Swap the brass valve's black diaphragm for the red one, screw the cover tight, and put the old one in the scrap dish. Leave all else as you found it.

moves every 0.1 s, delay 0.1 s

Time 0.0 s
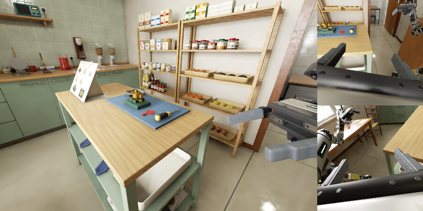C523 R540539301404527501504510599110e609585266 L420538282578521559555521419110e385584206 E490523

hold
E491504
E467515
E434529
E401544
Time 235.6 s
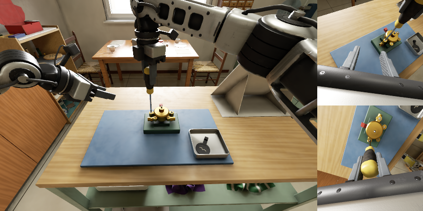C541 R491561351500600500562500421029e549520310 L456568341549567556576500435048e379535259 E494540

hold
R500505500499511500500
R500505500499519500500
R500505500499525500500
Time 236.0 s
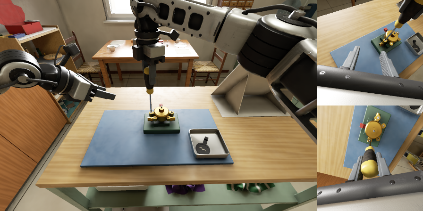C541 R491561351500600500551500414029e549520310 L456568341549567556576500435048e379535259 E494540

R500505501499527500500
R500505501499525500500
R500505500499521500500
R500505500500514500500
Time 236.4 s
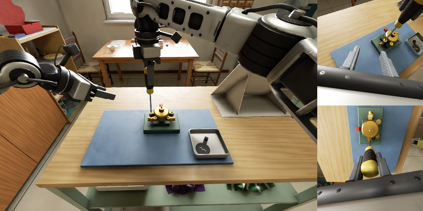C541 R491561351500600500526500403029e549519310 L456568341549567556576500435048e379535259 E494540

hold
R500505501499505500500
hold
hold
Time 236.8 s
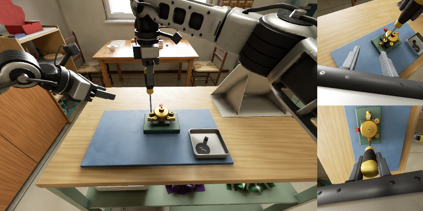C541 R491561351499600500520500402029e549519310 L456568341549567556576500435048e379535259 E494540

R500503500499499500500
R500500500499493500500
R499494500500492500500
R499486500501493502500 L500499499501501500500
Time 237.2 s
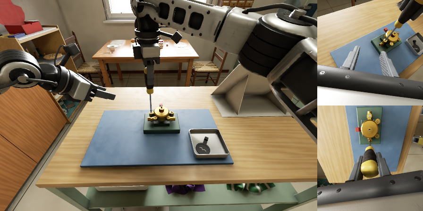C541 R491561351499600500526500404029e549519309 L456568341549567556576500435048e379535259 E494540

R498479500504483509500 L501496496503507500500
R497478500507471516500 L503494492505514500500
R495482496511465519500 L504492490507519499500
R494489490514463519500 L504490488509522498500
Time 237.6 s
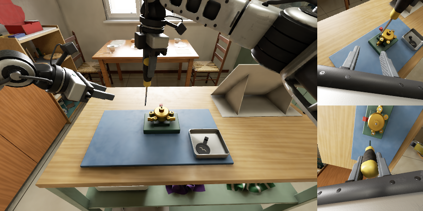C541 R489552350478597506559518421029e559519309 L457565338559563551563504422048e378536256 E494540

R494497483518463518500e544525498 L503489487512522497500
R494504478521464517500 L504489487513522497500
R494508476524466516500 L504488487514521496500
R494508475526467516500 L504488487515520495500
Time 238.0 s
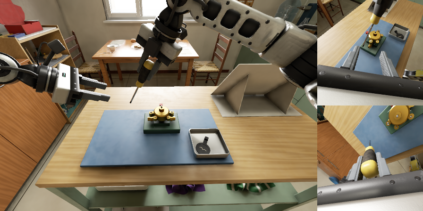C541 R487552343452587513579550465029e574527309 L459561333574553541539516409048e376539253 E494540

R495507475528469515500 L503488487517519494500
R495506476530472514500 L503488487517518494500
R496505480526478511500 L503490488516515494500
R497504485519485508500 L502492491513511495500
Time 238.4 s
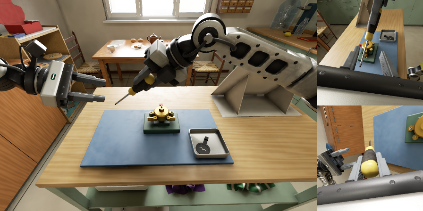C541 R485555331425564520566568530029e592542302 L460555327589536529514539409048e376545249 E494540

R499502492511492504500 L501495495508506497500
hold
hold
hold
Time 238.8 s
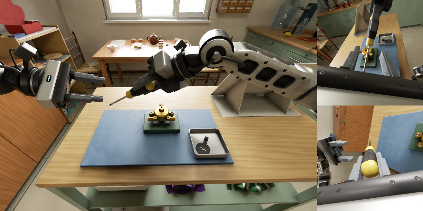C541 R485556329422559520561567541029e594545300 L461554326591531526510545411048e376546249 E494540

hold
R500500500500500501500
hold
L500501500
hold
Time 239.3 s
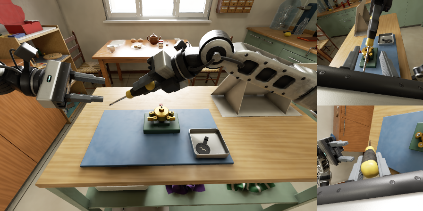C541 R485556329421558520561568541029e594545300 L461554326591531526510545411048e376546249 E494540

hold
hold
L509502502
L518505504
L526508507
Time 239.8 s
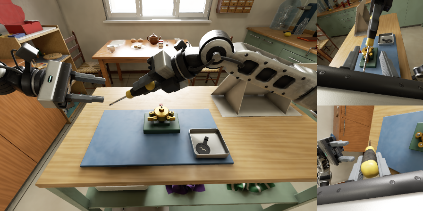C541 R485556329421558520561568541029e594545300 L463555326591531526510545411048e377547251 E494540

L530510508e510504520
L528509507e510503519
L523507506e509502516
L519507505
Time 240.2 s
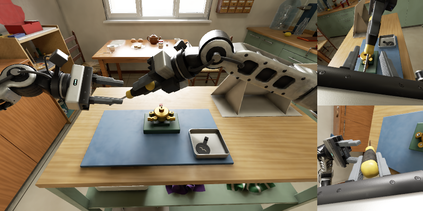C541 R485556329421558520561568541029e594545300 L474558329591531526510545411048e380549258 E494540

L516505504
L509503502
L503501501
hold
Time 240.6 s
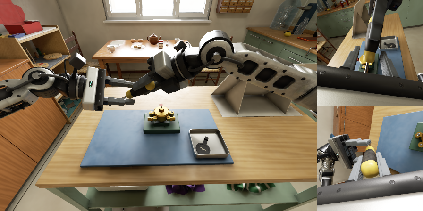C541 R485556329421558520561568541029e594545300 L481560331591532526510545411048e383550262 E494540

L500500500500500500460
L500500500500500500460
L499500500500500500466
hold
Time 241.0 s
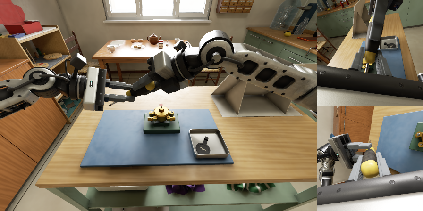C541 R485556329421558520561568541029e594545300 L481560331591531526510545411027e383550263 E494540

hold
L500500500
hold
hold
R500500500500500500513
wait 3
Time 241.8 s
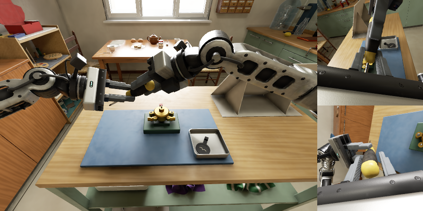C541 R485556329421558520561568541042e594545300 L481561331591532526510545411027e383550263 E494540

R503497499
R509493498
R518486495
R528480492
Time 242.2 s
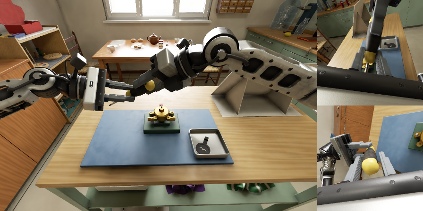C541 R489553328421558520561568541042e598544298 L481561331591532526510545411027e383550263 E494540

R535478492501500498505 L497503501497498501500
R540480493503501494500 L492509503490494504500
R543488496507501489516 L486515505485490507500
R544499501511501484500 L482519506482487509500
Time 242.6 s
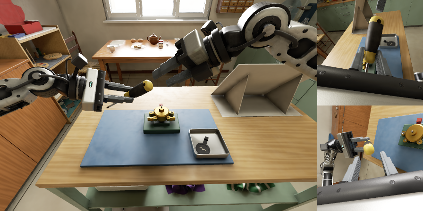C541 R506545326427564525567560544060e608538290 L477564333587540529516534407027e382546262 E494540

R544506504513502480513 L480521507480484509500
R544508505514502478500 L480522508481482509500
R544508504513502478512 L480521508482481508500
R543507504513502478500e512490483 L480521507483480508500
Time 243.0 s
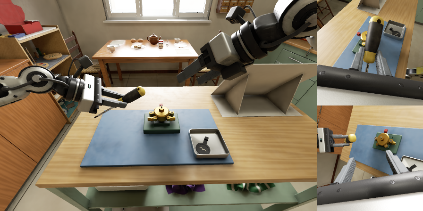C541 R523547328446575539580531551084e613535284 L470573335574557535534512407027e381541262 E494540

R538506504511501481506 L479521507485478508500
R529504503508501485500 L479520507486477507500
R518503502505501491500 L479520507487476506500
R507501501502500496500 L479520507488476506500e503491505
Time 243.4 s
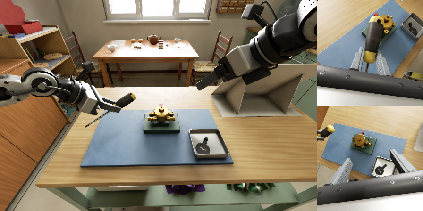C541 R537549329467579552585502552091e618533277 L461582338555573541562498422027e381536263 E494540

R502501500 L479520507490475506500e504492506
L479519508492474505500e504495506
L479519507494473504500
L479518507496473504500
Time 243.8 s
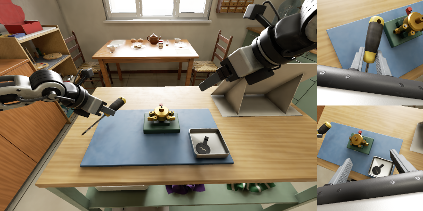C541 R538549329468579552585500552091e619532277 L450591342529583548589494455027e383532266 E494540

L478520507497473504500
L478521507498473504500
L481527506500476503500
L486535504501482502500
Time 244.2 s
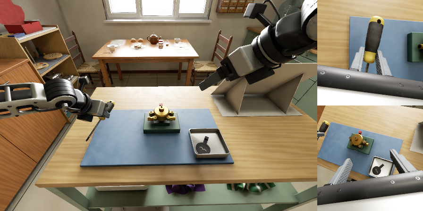C541 R538549329468579552585500552091e618532277 L441601345505585552600499493027e386536269 E494540

L492536502501489501500
L497530501e505511505
L500522500
L500515499
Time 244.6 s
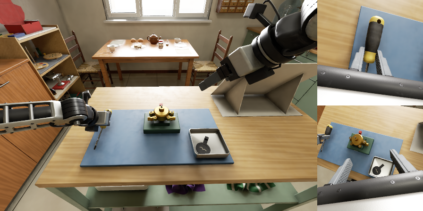C541 R538549329468579552585500552091e619532277 L439613345499585553600500503027e388541272 E494540

L500509499
L500504500
hold
hold
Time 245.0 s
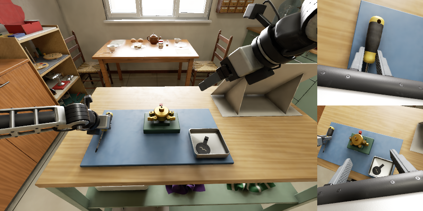C541 R538549329468579552585500552091e619532277 L439617345499585553600500502027e389543272 E494540

hold
hold
hold
L500498500
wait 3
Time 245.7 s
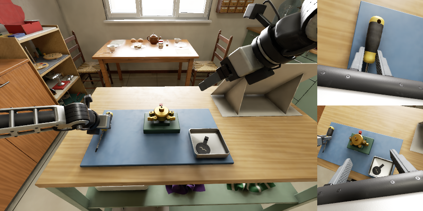C541 R538549329468579552585500552091e619532277 L439616345499585553600500502027e389543272 E494540

L500500500500500500523
hold
hold
hold
L500496498500500500504
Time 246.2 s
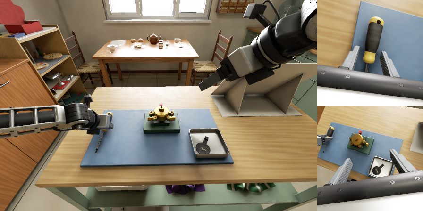C541 R538549329468579552585500552091e619532277 L439616345499585553600500502050e389543272 E494540

L500488496
L500476492500500500510
L500465488
L500458486500500500511
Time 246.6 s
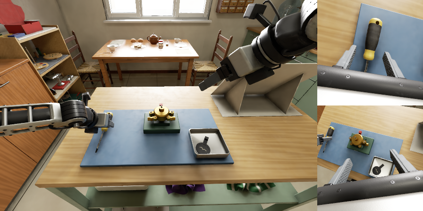C541 R538549329468579552585500552091e619532277 L439611343499585553600500502064e387541270 E494540

L500455485e490479489
L500455485500500500510e492477488
L500456486
L500463487499500500505
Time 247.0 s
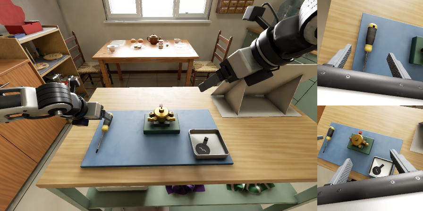C541 R538550329468579552585500552091e619533276 L439593337499584554600500502085e383533265 E494540

L500472491
L500483495
L500493498
hold
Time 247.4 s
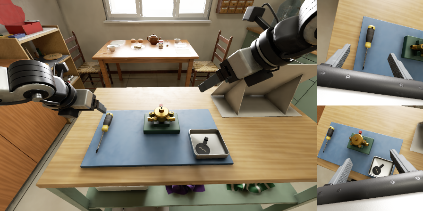C541 R538550329468579552585500552091e619533277 L439580333499585553600500502090e381528261 E494540

hold
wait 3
L500501501
hold
hold
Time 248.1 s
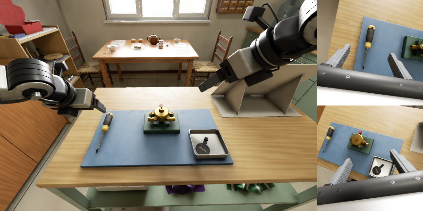C541 R538550329468579552585500552091e619533276 L439580333499585553600500502090e381528262 E494540

hold
hold
hold
hold
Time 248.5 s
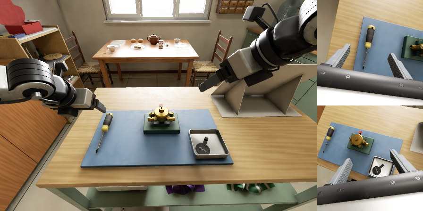C541 R538550329468579552585500552091e619533277 L439580333499585553600500502090e381528262 E494540

hold
hold
hold
hold
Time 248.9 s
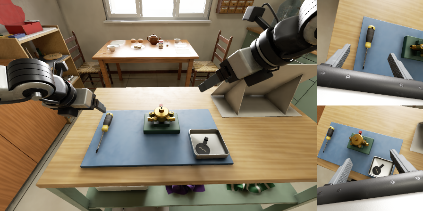C541 R538550329468579552585500552091e619533277 L439580333499585553600500502090e381528262 E494540

done
